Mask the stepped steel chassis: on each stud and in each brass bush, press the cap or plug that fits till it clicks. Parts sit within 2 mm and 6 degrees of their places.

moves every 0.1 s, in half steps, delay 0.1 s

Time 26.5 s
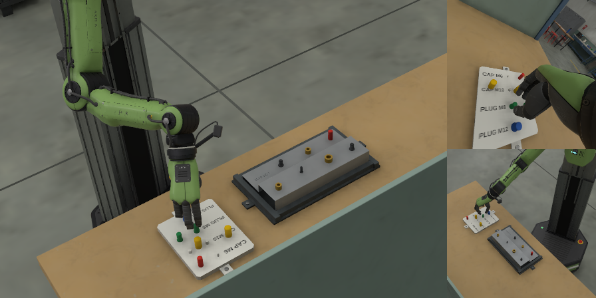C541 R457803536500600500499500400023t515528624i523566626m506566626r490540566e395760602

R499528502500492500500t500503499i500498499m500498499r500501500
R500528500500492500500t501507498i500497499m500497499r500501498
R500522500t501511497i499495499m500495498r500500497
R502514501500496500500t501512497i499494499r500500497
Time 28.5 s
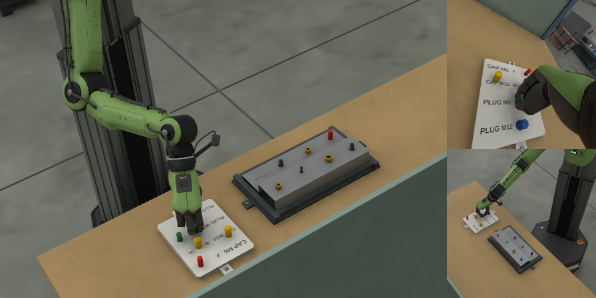C541 R457810536500600500506500400002t515539623i524556625m506555625r490540563e395762604

R502470501500508500500r500500497
R508456506r500500497
R519446515r500501497
R538446531500488500500
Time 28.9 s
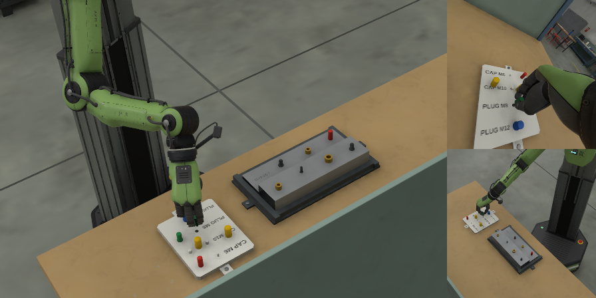C541 R458803537500600500502500400002t515539624i524556625m506555625r490541559e395761603

R556456547500474500500
R566468555500466500500t500510497r500501498
R570478557500462500500
R572484558500462500500
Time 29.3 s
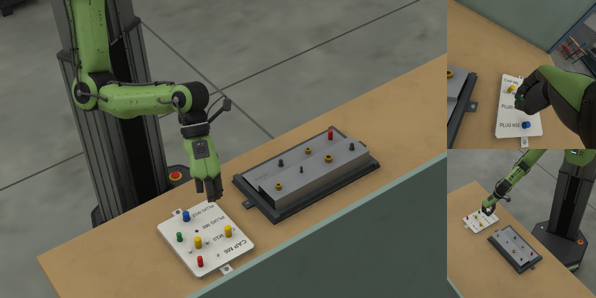C541 R470794547500600500522500402002t515539624i524556625m506555625r490542557e400763606

R573488558500462500500
R575490559500462500500
R576494562500462500500
R578496563501462498500
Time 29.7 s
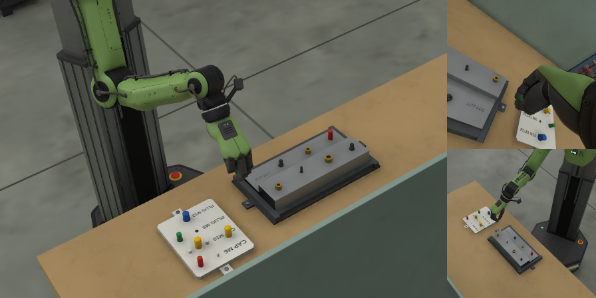C541 R483792557500600500546500411002t515539624i524556625m506555625r490542556e410766613

R579496564501462498500
R582498568500462500500
R584500568500462500500
R585502571500462500500
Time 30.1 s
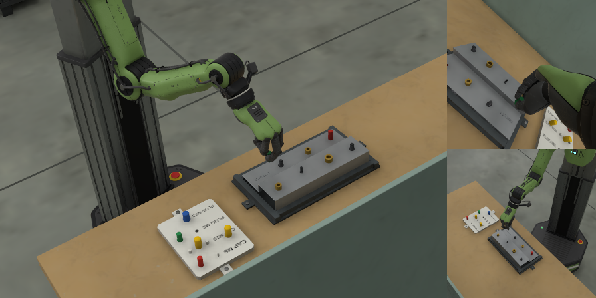C541 R503791573500600500572500431002t515539624i524556625m506555625r490542556e423768622

R585504571500464500500i498493497r500501500
R579508566501468498500
R566514555500472500500t500512496m500494497
R547518540500480500500t501514495i498492497m500493496
